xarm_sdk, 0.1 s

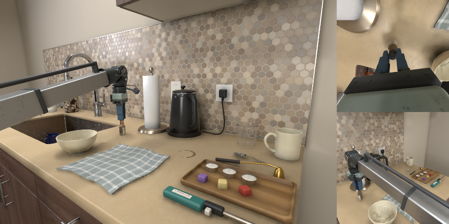R 623 780 94, 0 0 -100, -21 -98 0, 23. Camera 724 -178 291, 14 97 -19, 99 -14 -2
arm.set_servo_cartesian([623.0, 779.9, 93.8, 179.8, 0.1, -11.9])
arm.set_gripper_position(204)

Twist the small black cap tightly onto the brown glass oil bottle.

arm.set_servo_cartesian([623.0, 779.9, 87.8, 179.9, 0.1, -11.9])
arm.set_gripper_position(1)
